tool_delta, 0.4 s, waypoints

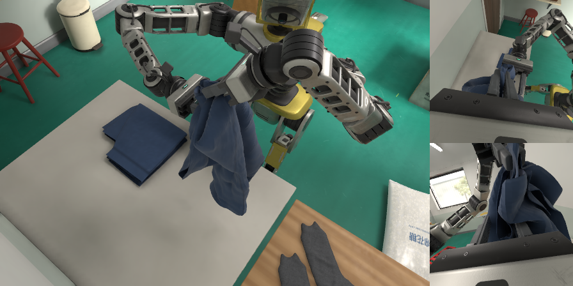R 26 564 485, 79 -19 -59, -60 0 -80, 47. L 2 467 452, -67 68 30, 50 11 86, 9. Base. Camera 1052, 2 82 57, 100 -2 0

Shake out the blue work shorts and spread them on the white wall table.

R500500500500500500500 L500500500500500500497 B500500500
